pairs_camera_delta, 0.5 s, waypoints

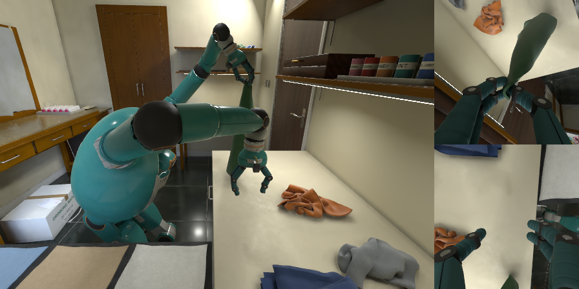R 109 148 652, -2 93 36, -100 -1 -4, 69, tips 0 -44 145, 12 43 147, -12 42 147. L 145 -287 901, 55 75 37, -67 13 73, 0, tips 0 6 146, 12 -6 147, -12 -4 147. Base. Camera 1347, 1 -93 -36

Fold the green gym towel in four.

R: grip=+1 thumb thumb_x=+0 thumb_y=+0 thumb_z=+0 index index_x=+0 index_y=+0 index_z=+0 middle middle_x=+0 middle_y=+0 middle_z=+0 | L: position x=+0 y=+0 z=+0 thumb thumb_x=+0 thumb_y=-30 thumb_z=-21 index index_x=+0 index_y=+25 index_z=-15 middle middle_x=+0 middle_y=+23 middle_z=-14 | base forward=+0 left=+0 turn_left=+0.0
